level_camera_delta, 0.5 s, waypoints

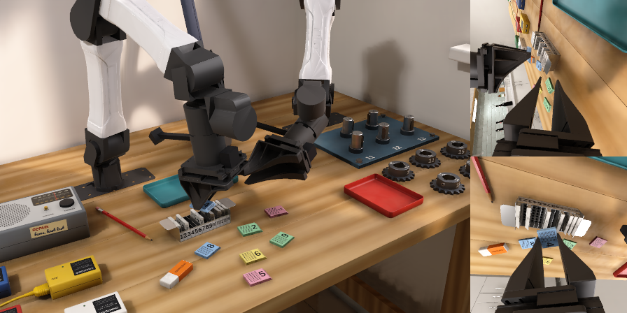R -76 484 819, 13 99 -1, 52 -6 85, 27. L 12 488 919, -60 42 -68, 29 91 31, 24. Camera 1347, -1 44 90, 100 3 0

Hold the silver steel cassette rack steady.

R428503478502527499497 L484513487499500500500
